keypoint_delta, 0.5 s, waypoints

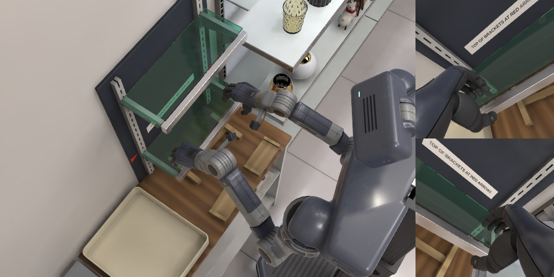R 16 1494 878, -26 95 20, -77 -32 56, 60, tips 15 9 124, 21 84 125, 4 84 126, -12 84 121, -28 86 109. L -137 1498 677, -12 99 9, 80 15 -58, 39, tips 15 -19 124, 22 -73 126, 5 -73 125, -12 -73 122, -29 -73 110. Base. Camera 2528, -5 89 45, 100 5 0

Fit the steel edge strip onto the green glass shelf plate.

R556471490531500477519518486t500500500i500500500m500500500r500500500l500500500 L539473442524501482491501507t500510500i499489500m500489500r500489500l501486500 B500500500
